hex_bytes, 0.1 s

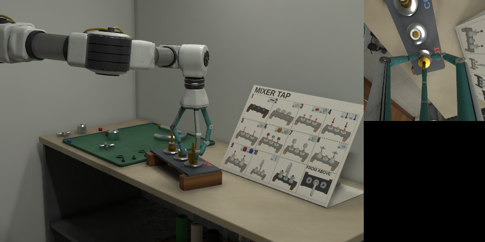R 38 483 1575, 0 100 0, 94 0 -34, 44, tips 0 -28 199, 24 14 199, -25 15 199. Base. Camera 571, 0 24 97, 100 -1 0

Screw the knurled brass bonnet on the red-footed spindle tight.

8007FB7FF80B7FD54DBDE800800800800800800800800800800800800
